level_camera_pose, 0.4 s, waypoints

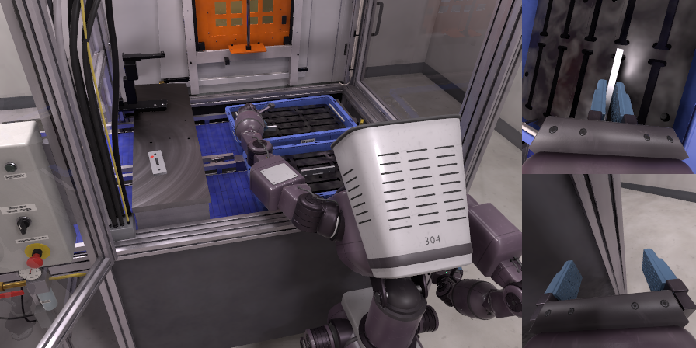R 737 1284 1108, 26 20 94, 96 0 -27, 94. L 25 1065 1789, 43 74 52, 32 41 -85, 12. Camera 1922, 1 60 80, 100 -1 0
R684821527526520594596500473094 L506766697543574552532541415012

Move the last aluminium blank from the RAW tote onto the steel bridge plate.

L506754694542573554533543416000
